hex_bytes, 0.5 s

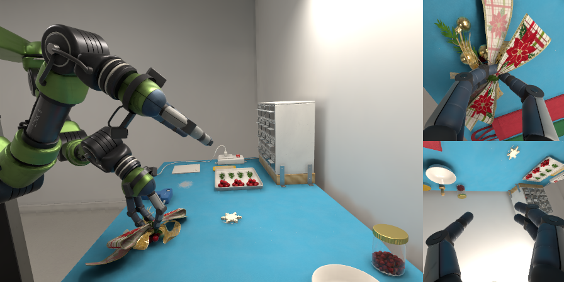R -37 56 439, 64 61 47, -47 -16 87, 72, tips 0 -45 146, 12 44 146, -12 44 146. L -175 302 556, 17 98 8, 91 -13 -39, 4, tips 0 15 145, 12 3 143, -12 -13 147. Camera 364, -1 17 99, 100 6 0

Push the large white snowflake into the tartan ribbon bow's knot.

8008008008008008006D78008008008008008008008008007FD7FD82B800800800FFF800800800800800800800800800
